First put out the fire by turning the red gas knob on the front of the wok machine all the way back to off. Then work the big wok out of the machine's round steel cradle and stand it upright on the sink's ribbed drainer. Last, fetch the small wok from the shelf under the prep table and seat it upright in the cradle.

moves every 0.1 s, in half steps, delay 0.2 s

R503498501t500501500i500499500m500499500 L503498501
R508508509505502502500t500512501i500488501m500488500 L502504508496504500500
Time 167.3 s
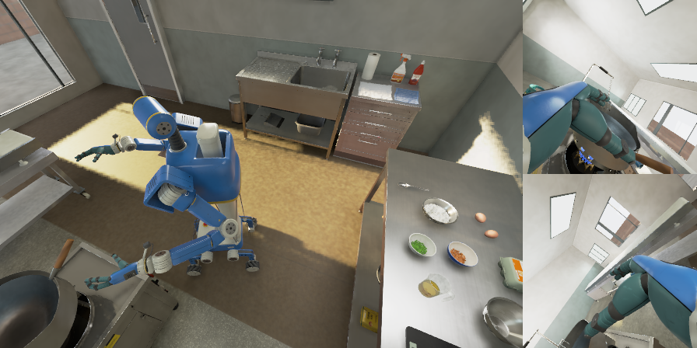C547 R259695460476490404403505524096t515488623i521606624m504606625e342747548 L338716324404506527528529591096t515512623i521394624m504394625e451747383

R517524522513506507500t500511501i500487501 L502514520487510498500
R529544539520510512500t500514501i500487501m500488500 L501526534480516497500
R539560549528512514500t500512500i500488500m500488500 L502534545473520497500
R545568555531514515500t500513500i500489500m500488500 L501540550469524497500
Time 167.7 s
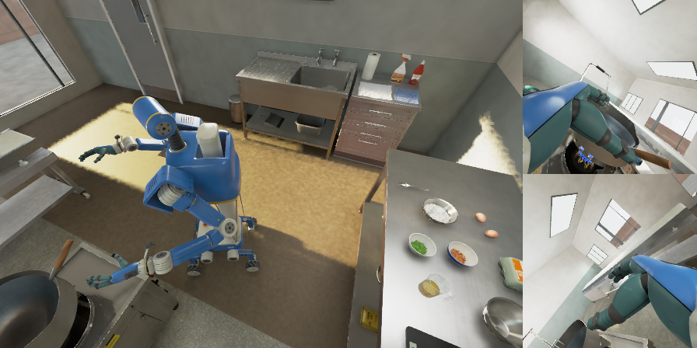C547 R261700463472496404404500528079t515500624i521592626m504595625e347748552 L337719327406509532533536587096t515512623i521394624m504394625e446751387

R546570557534514515500t500512500i500490500m500488500 L501542550467526498500
R545570555534514515500t500512500i500489500m500488500 L501544550469526497500
R544570553534514515500t500504500i500497500m500499500e593498535 L501544550468526495500
R544572553534514515500t501517497i500488498m500495499 L499542551468526495500e503498501
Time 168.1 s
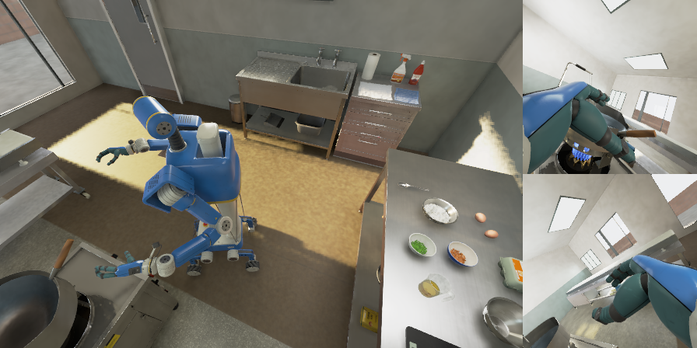C547 R269715475462514409408482535051t515514625i521579626m504580625e365750560 L337728338412519544547552571096t515512623i521394624m504394625e439757394

R545572552534514515500t500502500i500497500m500496500 L499542551468526495500e522484486
R545572552534514515500t500503500i500496500m500497500 L501544550468526495500e536474475
R545570552532514516500t501514497i500489498m500492499 L501542550469526497500e539470467
R544572553534514515500t500498500i500501500m500499500 L499542551469526497500e538468462
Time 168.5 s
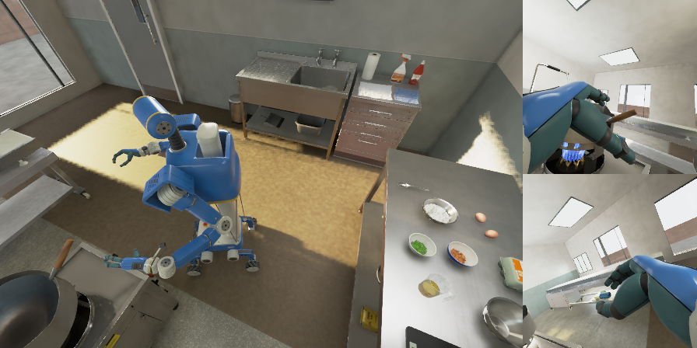C547 R278730486451530418415464538037t515522624i521573625m504575625e385750564 L337738348422533553560564548096t515512623i521394624m504394625e442755393

R544574553534516515500 L499544551468524495500e532470464
R543574552534516515500t499490502i500508501 L499542551468524495500e518480474
R543574552534514515500 L500542553469526494500e506492483
R543574552534514515500 L498542554469526494500e499498487
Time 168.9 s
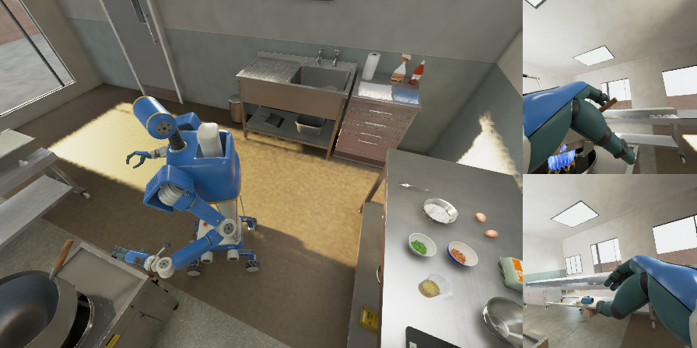C547 R286746497439541432424446536037t515521624i521573625m504574625e406751559 L337748359432547556568570522096t515512623i521394624m504394625e448750386

R541574553534514515500 L498544554468526495500e499498487
R543576552534516515500 L498542554469526497500e498498485
R543576552534514515500 L497542552469526497500
R543576552532514516500 L497542552468524495500
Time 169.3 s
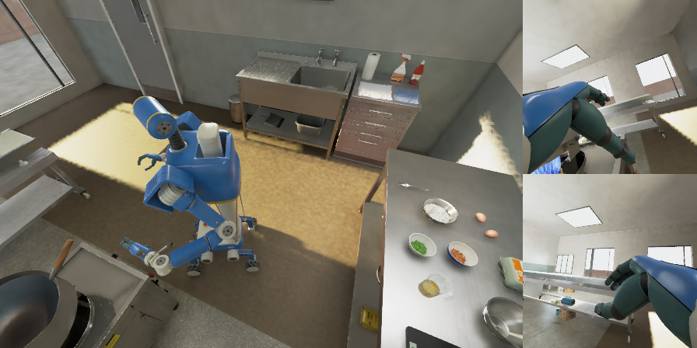C547 R294761509428548450434431528040t515519625i521574625m504574625e424753544 L337757370444562555571570494096t515512623i521394624m504394625e448749384

R541576553532514516500 L498542554468524495500
R542576550533516514500 L499544556468524495500
R542576550533516514500 L498544554469526497500
R542576550534514515500e498508439 L498542554469526497500
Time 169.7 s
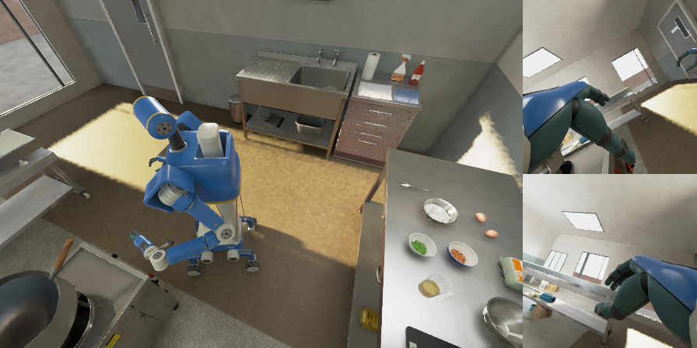C547 R302777520419549469445418517040t515519625i521574625m504574625e433756523 L337767380455575549570563467096t515512623i521394624m504394625e447749381

R540578551534514515500e493506474 L497542557468526495500
R536570548530514513500e493506499 L497538552472522495500
R531558542525512511500e492506511 L498532542477518497500
R520536528516508507500e493504513 L500518528486512499500
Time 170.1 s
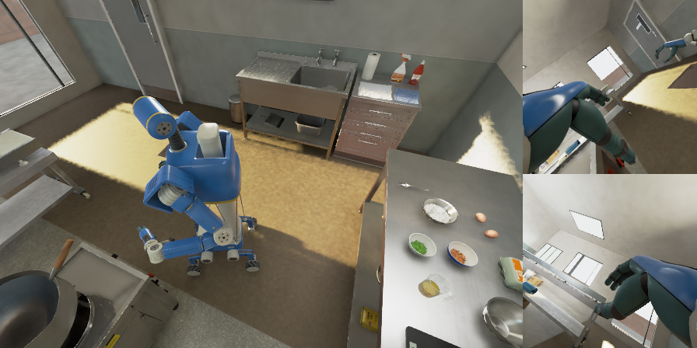C547 R310792530411545488455411503040t515519625i521574625m504574625e432757515 L337776391465585538564552443096t515512623i521394624m504394625e445749377

L501506513493506499500
R501502502503500501500
hold
hold
